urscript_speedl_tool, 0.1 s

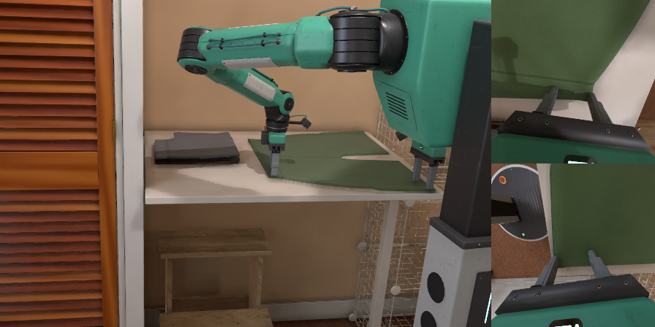R 567 599 1654, 0 100 0, -29 0 96, 60. L 118 596 1699, 0 100 0, 2 0 -100, 60. Base. Camera 620, 2 33 95, 100 -5 0

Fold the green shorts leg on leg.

speedl(in_tool([-0.005, 0.002, 0.012, 0.00, 0.00, 0.00]), a=5) # right
rq_move(115) # right
speedl(in_tool([-0.003, 0.003, 0.020, 0.00, 0.00, 0.00]), a=5) # left
rq_move(116) # left
set_base([0.000, 0.000, 0.00])
